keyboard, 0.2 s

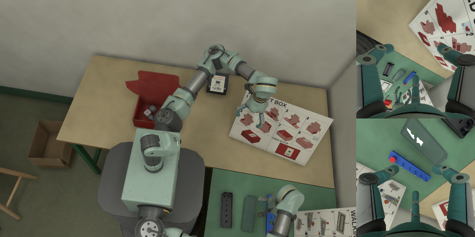R 411 1259 230, 0 100 0, 8 0 100, 79, tips 0 -48 147, 41 24 147, -41 24 147. L 343 1119 628, 0 100 0, 58 0 81, 101, tips 0 58 147, 50 -29 147, -51 -29 147. Base. Camera 2163, 0 88 48, 100 0 0

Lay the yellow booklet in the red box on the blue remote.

L> d11 r16 w37 q6
